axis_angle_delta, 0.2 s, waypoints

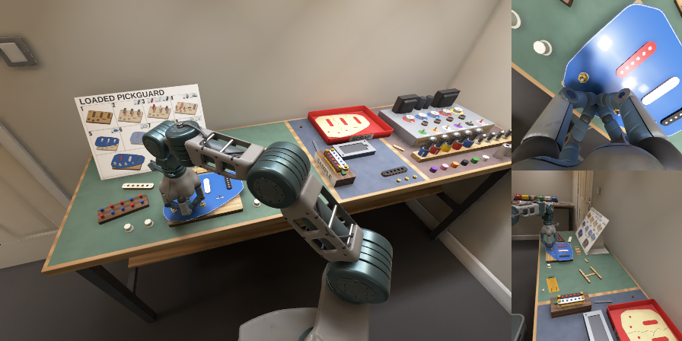R 453 353 46, 0 0 -100, 22 -98 0, 3, tips 0 -12 156, 10 0 156, 0 10 156, -12 0 156. Base. Head -3 44. Camera 22 159 614, 72 -3 -69, -5 -100 0

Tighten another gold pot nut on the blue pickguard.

position: 0.1 0.0 -0.3; rotation: 0.00 0.00 1.00 29.8; gripper: 1.1; thumb: 0.0 -0.4 0.0; index: 0.4 0.0 0.0; middle: 0.0 0.6 0.1; ring: -0.3 0.0 0.0
head: 0.1 0.0
